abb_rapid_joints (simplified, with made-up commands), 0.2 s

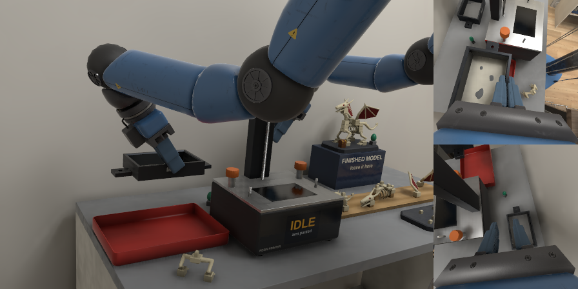R joints 6 35 55 35 -87 92, 651 -144 179, 9 57 -82, 99 -16 0, 32. L joints 15 25 70 33 -108 73, 548 223 176, -9 -57 -82, -99 16 0, 6. Torso joints 818. Base. Camera -119 660 420, 75 -61 -24, -61 -79 7
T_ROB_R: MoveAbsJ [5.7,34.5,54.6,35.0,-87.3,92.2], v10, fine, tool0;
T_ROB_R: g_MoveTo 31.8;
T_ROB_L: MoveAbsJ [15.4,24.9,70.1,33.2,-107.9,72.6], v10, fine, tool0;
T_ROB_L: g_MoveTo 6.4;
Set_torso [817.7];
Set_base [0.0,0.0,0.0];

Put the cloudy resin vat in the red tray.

T_ROB_R: MoveAbsJ [5.7,34.4,55.3,35.0,-87.7,92.5], v80, fine, tool0;
T_ROB_L: MoveAbsJ [15.4,24.8,70.8,33.5,-108.4,72.9], v60, fine, tool0;
T_ROB_L: g_MoveTo 0.4;
Set_torso [807.1];
Set_base [0.0,0.1,0.0];
